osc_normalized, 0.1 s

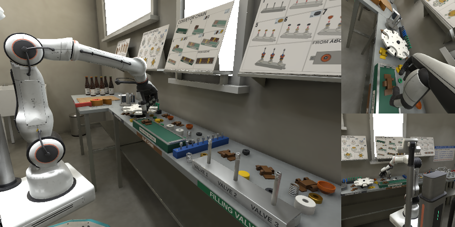R 564 -9 100, 10 -13 -99, 75 66 -1, 27, tips 23 32 155, 23 101 156, 9 61 105, -14 57 94, -31 56 84. Base. Camera -106 -788 364, 72 64 -25, 67 -75 1

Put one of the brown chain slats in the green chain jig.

[0.000, 0.001, 0.014, 0.008, 0.005, -0.159, 0.60, 0.000, 0.000, 0.000, 0.000, 0.000, 0.000, 0.000, 0.000, 0.000, 0.000, 0.000, 0.000, 0.000, 0.000, 0.000, 0.000, 0.000, 0.000]
